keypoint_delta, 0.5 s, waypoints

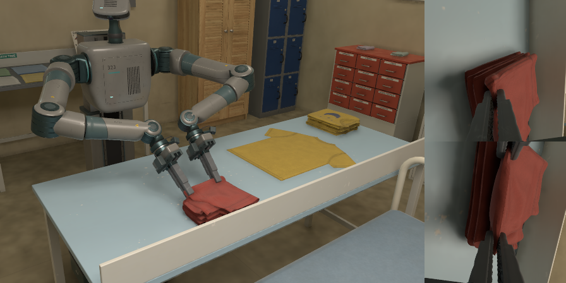R -62 706 1211, 56 67 -49, 47 -75 -47, 7. L 35 708 1308, 44 67 -60, 48 -74 -47, 7. Base. Camera 779, 1 39 92, 100 -3 0

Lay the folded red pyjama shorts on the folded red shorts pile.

R505493497490515508509487490 L504494497508485490491514508 B500500500
